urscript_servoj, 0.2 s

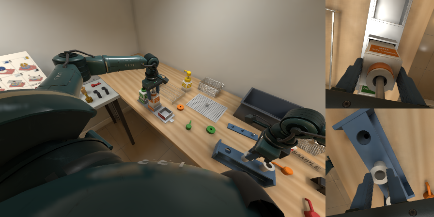R joints 96 40 -111 110 -91 73 -7, 419 -154 111, 0 0 -100, 97 -24 0, 24. L joints 83 60 -93 85 -92 81 -76, 495 378 108, 0 -1 -100, -98 20 0, 55. Torso joints 472. Base. Camera 96 44 540, 57 38 -73, 55 -83 0
servoj([1.6808, 0.7004, -1.9295, 1.9235, -1.5955, 1.2725, -0.1163]) # right
rq_move(200) # right
servoj([1.4534, 1.0501, -1.6289, 1.4885, -1.6099, 1.4069, -1.3299]) # left
rq_move(126) # left
set_torso([0.472])
set_base([0.000, 0.000, 0.0000])

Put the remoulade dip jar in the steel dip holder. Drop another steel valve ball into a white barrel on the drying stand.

servoj([1.4226, 1.0412, -1.6357, 1.4750, -1.6214, 1.3731, -1.3322]) # left
rq_move(133) # left
set_base([0.000, 0.000, -0.0001])
